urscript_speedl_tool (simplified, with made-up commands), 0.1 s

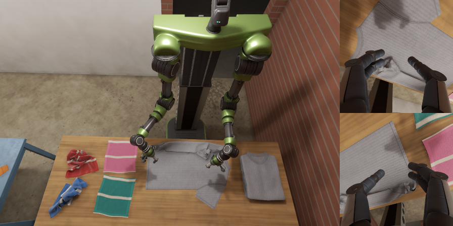R -141 1330 291, 0 97 -26, -94 9 32, 51, tips 0 -35 146, 12 33 147, -12 33 147. L 320 1328 258, 0 100 -9, -94 -3 -35, 50, tips 0 34 145, 12 -33 147, -12 -33 146. Base. Camera 2293, 0 89 46, 100 0 0

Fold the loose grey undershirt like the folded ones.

right: speedl(in_tool([-0.044, -0.042, 0.012, -0.06, -0.04, -0.10]), a=5)
right: rq_move(162)
right: set_thumb([0.000, 0.046, 0.003])
right: set_index([0.000, -0.039, -0.001])
right: set_middle([0.000, -0.043, 0.001])
left: speedl(in_tool([-0.030, -0.014, 0.012, 0.05, 0.06, 0.09]), a=5)
left: rq_move(163)
left: set_thumb([0.000, -0.039, -0.001])
left: set_index([0.000, 0.036, 0.000])
left: set_middle([0.000, 0.039, -0.001])
set_base([0.000, 0.000, 0.00])
